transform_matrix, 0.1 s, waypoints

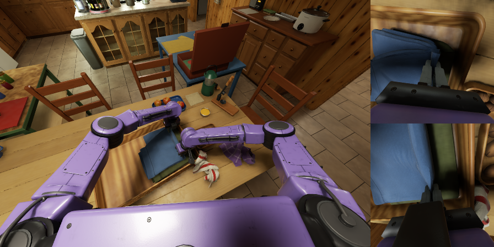R 394 -3 70, 1 20 -98, 38 -91 -18, 9. L 564 69 70, -2 18 -98, 38 -91 -18, 10. Base. Camera 122 -4 782, 57 -4 -82, -6 -100 0
right matrix: 0.927 0.375 0.014 0.394 0.365 -0.909 0.198 -0.003 0.088 -0.179 -0.980 0.070; gripper: 0.009
left matrix: 0.926 0.377 -0.023 0.564 0.375 -0.909 0.182 0.069 0.048 -0.177 -0.983 0.070; gripper: 0.010
base: 0.000 0.000 0.000

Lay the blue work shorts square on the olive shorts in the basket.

right matrix: 0.912 0.410 0.023 0.392 0.398 -0.895 0.200 -0.016 0.102 -0.173 -0.980 0.071; gripper: 0.000
left matrix: 0.912 0.409 -0.013 0.561 0.404 -0.895 0.190 0.062 0.066 -0.179 -0.982 0.070; gripper: 0.006
